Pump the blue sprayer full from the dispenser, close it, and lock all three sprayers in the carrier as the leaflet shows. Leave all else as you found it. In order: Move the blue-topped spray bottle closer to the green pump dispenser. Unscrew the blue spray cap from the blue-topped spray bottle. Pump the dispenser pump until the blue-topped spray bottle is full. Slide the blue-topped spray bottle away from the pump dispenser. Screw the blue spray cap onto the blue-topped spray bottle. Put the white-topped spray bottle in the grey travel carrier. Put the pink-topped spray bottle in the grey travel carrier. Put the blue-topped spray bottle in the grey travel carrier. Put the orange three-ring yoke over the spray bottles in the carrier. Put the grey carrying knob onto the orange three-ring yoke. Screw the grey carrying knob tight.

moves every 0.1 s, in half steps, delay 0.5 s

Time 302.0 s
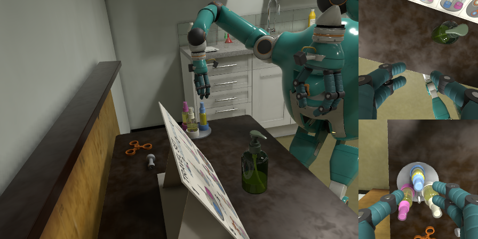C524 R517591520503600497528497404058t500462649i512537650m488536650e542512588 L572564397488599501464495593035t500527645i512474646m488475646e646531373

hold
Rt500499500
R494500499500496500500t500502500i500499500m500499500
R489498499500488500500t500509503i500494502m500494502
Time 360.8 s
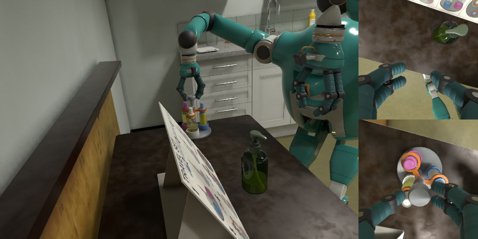C524 R505592516500600500579500561037t500472645i512527647m488527647e532522585 L572564397488599501464495593035t500527645i512474646m488475646e646531373

R503500500503380500500
R501500502502380499500
R500498500502380499500
R500498500502382499500
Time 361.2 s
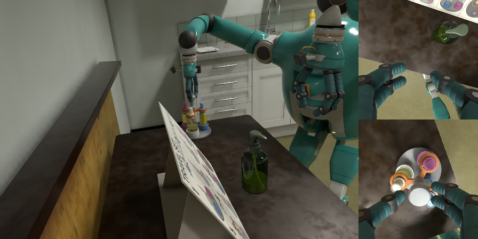C524 R506592516500600500504500600037t500472645i512527647m488527647e532523585 L572564397488599501464495593035t500527645i512474646m488475646e646531373

R501500502503382500500
R500500503503382500500
R500500503502380499500
R498498501503382498500
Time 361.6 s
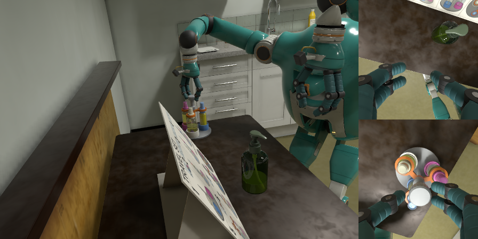C524 R506592516500600500425500566037t500472645i512527647m488527647e531525586 L572564397488599501464495593035t500527645i512474646m488475646e646531373

R500500500503382500500
R500500500503382500500
R498500501502402499500
R498500501502450499500
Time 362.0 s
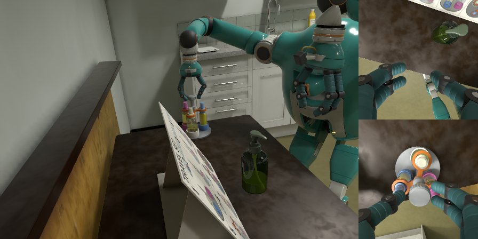C524 R506592516500600500401500484037t500472645i512527647m488527647e531527586 L572564397488599501464495593035t500527645i512474646m488475646e646531373

R500500500
hold
hold
Rt500501500i500498499m500499500
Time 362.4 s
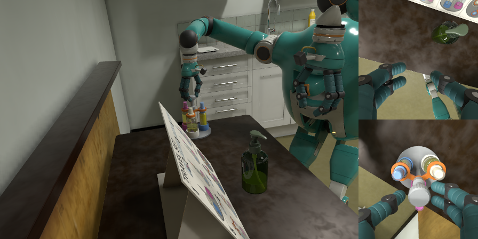C524 R506592516500600500444500417037t500472645i512527647m488527647e531527586 L572564397488599501464495593035t500527645i512474646m488475646e646531373

Rt500507499i500493499m500494499
Rt500501500i500498500m500498500
Rt500509498i500493498m500493498
Rt500503501i500496501m500496501
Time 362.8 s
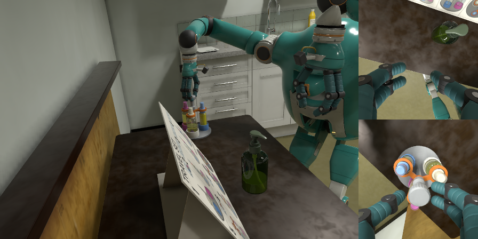C524 R506592517500600501450500414037t500472645i512527647m488527647e531527586 L572564397488599501464495593035t500527645i512474646m488475646e646531373

hold
Rt500501500i500499500m500499500
Rt500514494i500490496m500489496
Rt500526487i500481491m500480491
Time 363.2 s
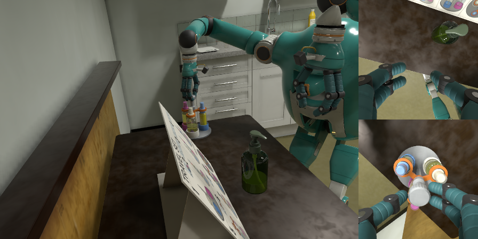C524 R506592517500600501450500414030t500476645i512523646m488523646e531527586 L572564397488599501464495593035t500527645i512474646m488475646e646531373

Rt500530484i500477490m500477490
R500500500500520500500
R502502499498564501500t500530485i500477491m500476491
R502506499498600501500t500529485m500476490
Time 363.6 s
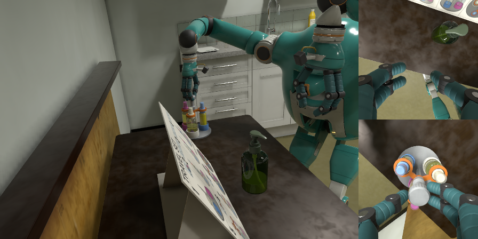C524 R506592516500600501449500414025t500479645i512520646m488521646e531527586 L572564397488599501464495593035t500527645i512474646m488475646e646531373

R502508499497612500500
R500510500497612500500
R500510500497614500500
R500510500497614500500e500498497
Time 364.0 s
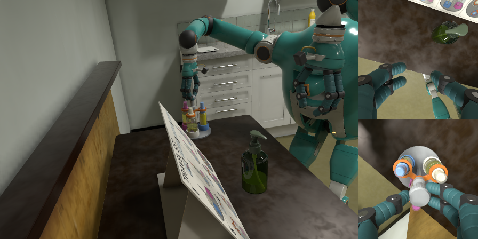C524 R506592516499600501433500426022t500481644i512519645m488520645e531527586 L572564397488599501464495593035t500527645i512474646m488475646e646531373

R500510500499614498500e499496496
R500510500499612498500e499496496
R500510500497612500500
R500510500497614500500
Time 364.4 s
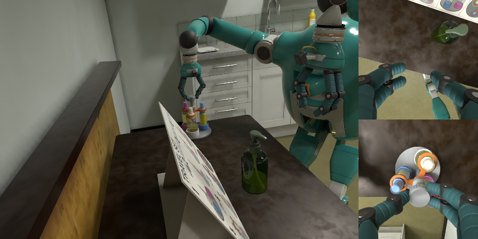C524 R506592516499600500400499500021t500481643i512519645m488520645e531526586 L572564397488599501464495593035t500527645i512474646m488475646e646531373

R500510500497614500500
R501510502499612498500
R501510502497614500500
R501510502497612500500
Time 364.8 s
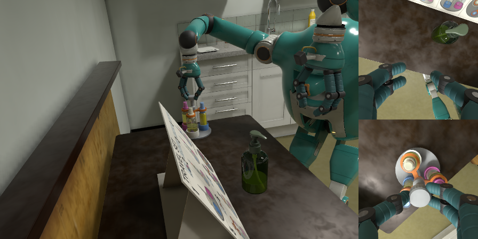C524 R506592516499600500433499574021t500481643i512519645m488520645e531525585 L572564397488599501464495593035t500527645i512474646m488475646e646531373

R501510502497614500500
R501510502497612500500
R503510500497614500500
R503510500497614500500e510472490
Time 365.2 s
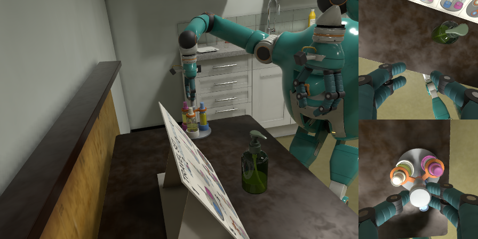C524 R505592516499600501510500600021t500481643i512519645m488520645e532523584 L572564397488599501464495593035t500527645i512474646m488475646e646531373

R503510500497614500500e513466487
R503510500498592501500e510476490
R502510499498548501500
R502510499500514500500
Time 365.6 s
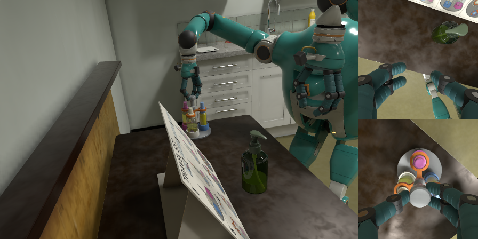C524 R505592516500600501580500559021t500481643i512519645m488520645e533520584 L572564397488599501464495593035t500527645i512474646m488475646e646531373

hold
hold
R500510500498544501500
R501510502498590501500
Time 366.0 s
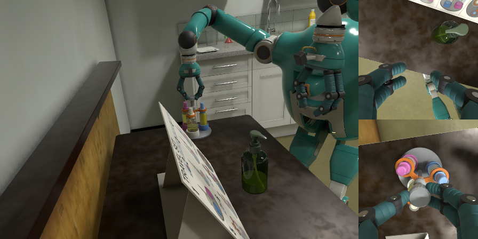C524 R505592516500600501600500501021t500481644i512519645m488520645e535515582 L572564397488599501464495593035t500527645i512474646m488475646e646531373

R503510500498610501500
R502510499498612501500
R500510500498612501500
R500510500498604501500e509476483
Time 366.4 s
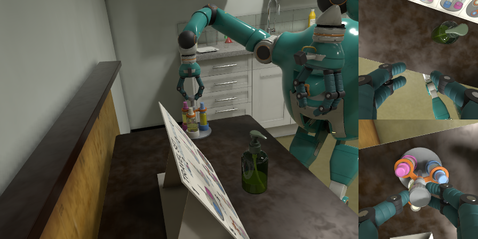C524 R505592516500600500599500487021t500481644i512519645m488520645e535514581 L572564397488599501464495593035t500527645i512474646m488475646e646531373

R500510500498568501500e500496497
Re497504502
hold
hold
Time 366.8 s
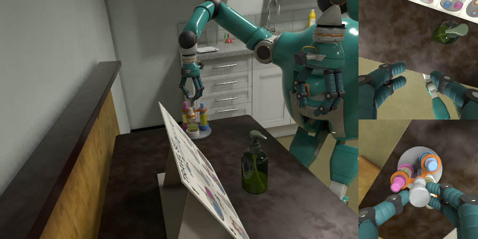C524 R506592517500600501559500419021t500481644i512518645m488520645e539505576 L572564397488599501464495593035t500527645i512474646m488475646e646531373

R499500498500500500500
hold
R498502501
hold
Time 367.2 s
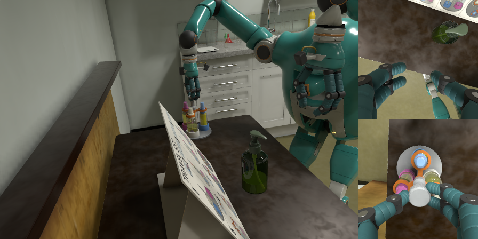C524 R506592516500600500534500406021t500480644i512519645m488520645e540505576 L572564397488599501464495593035t500527645i512474646m488475646e646531373

R500500500500500500500
hold
hold
hold
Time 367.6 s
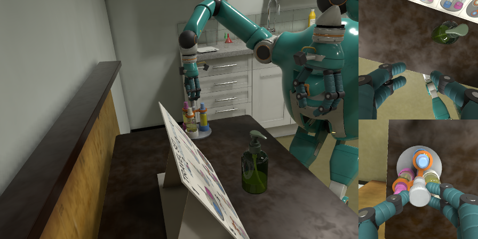C524 R506592516500600500534500406022t500481644i512519645m488520645e540505577 L572564397488599501464495593035t500527645i512474646m488475646e646531373

hold
R500506503t500515494i500488496m500487496
R500510503503502500500t500501500i500499500m500499500
R500510503503500500500t500498500i500501500m500501500
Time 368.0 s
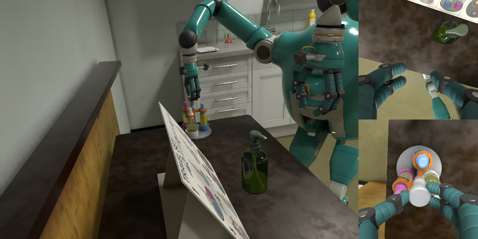C524 R506592516500600500534500406022t500481644i512519645m488520645e540505577 L572564397488599501464495593035t500527645i512474646m488475646e646531373

R500508503502496499500t500499500
R500506503502494499500t500499500i500501500m500501500
R500498503500494500500
R500484503500494500500t500491500i500510500m500509500
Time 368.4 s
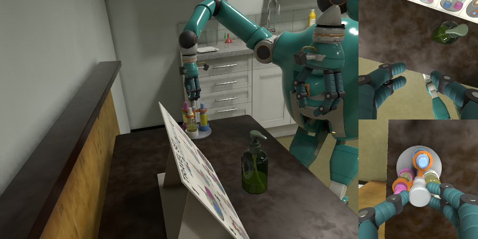C524 R506592516499600500534500406023t500480644i512519646m488520646e540505576 L572564397488599501464495593035t500527645i512474646m488475646e646531373

R500468500500494500500t500494501i500507500m500506500
R500448500t500489501i500513500m500512500
R502434499t500495501i500505500m500505500
R503430500t500492501i500506501m500506501e516490508
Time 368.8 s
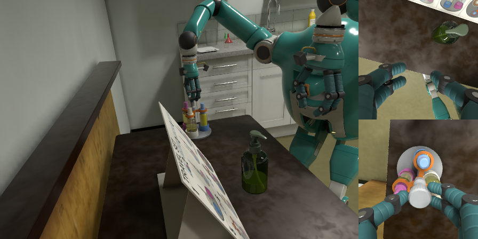C524 R506593516500600500537500407027t500478644i512522646m488523646e539505577 L572564397488599501464495593035t500527645i512474646m488475646e646531373

R503434500e504508515
R500450500e499510511
R498470501
R500486500
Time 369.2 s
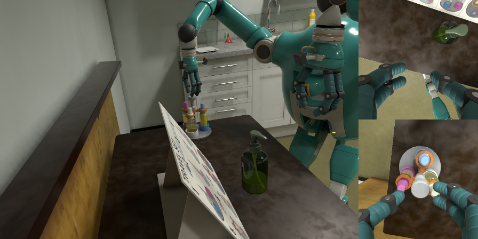C524 R506583517500600500540500408047t500468645i512533646m488533646e543503578 L572564397488599501464495593035t500527645i512474646m488475646e646531373

hold
hold
hold
R500500500
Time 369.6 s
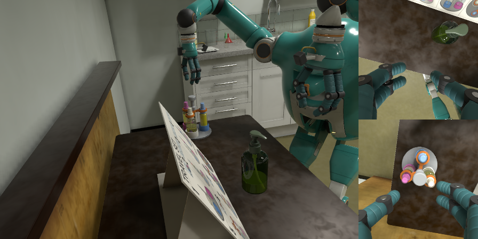C524 R506572517500600500540500408054t500464646i512535647m488535647e544504580 L572564397488599501464495593035t500527645i512474646m488475646e646531373

hold
hold
hold
hold
